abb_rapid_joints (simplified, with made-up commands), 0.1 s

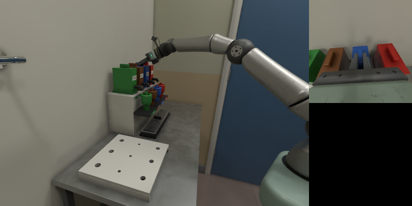R joints -2 49 4 43 38 38 -49, 873 146 378, 74 46 -48, 53 -85 1, 13. Torso joints 444. Base. Camera 80 697 437, 72 -62 -31, -64 -77 3
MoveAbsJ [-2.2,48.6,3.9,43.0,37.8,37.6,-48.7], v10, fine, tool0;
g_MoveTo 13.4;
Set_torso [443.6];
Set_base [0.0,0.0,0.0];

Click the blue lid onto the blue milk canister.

MoveAbsJ [-3.4,50.2,1.2,38.9,35.3,42.7,-44.2], v200, fine, tool0;
g_MoveTo 0.0;
Set_torso [442.2];
